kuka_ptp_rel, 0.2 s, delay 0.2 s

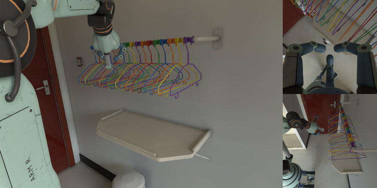R joints -27 -22 91 5 60 105, 372 202 435, 51 43 -74, 25 -90 -34, 21, tips 0 -19 133, 16 9 133, -16 9 132. Torso joints 162. Base. Camera -98 -311 490, 75 60 -27, 61 -79 -7

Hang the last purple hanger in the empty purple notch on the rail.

PTP_REL {A1 0.05, A2 -0.19, A3 0.10, A4 0.05, A5 0.07, A6 -0.06}
GRIP(21.8)
